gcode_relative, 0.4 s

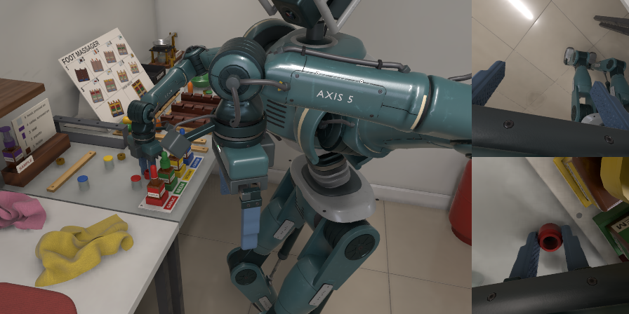R 414 -262 16, 0 0 -100, -57 82 0, 29. L 305 396 373, 0 0 -100, 0 -100 0, 110. Base. Camera 423 839 753, -21 -82 -53, -97 25 1

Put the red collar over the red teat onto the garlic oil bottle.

T1 G91 G1 X0.0 Y0.5 Z44.8 A-0.1 B0.4 C20.7 S24.1
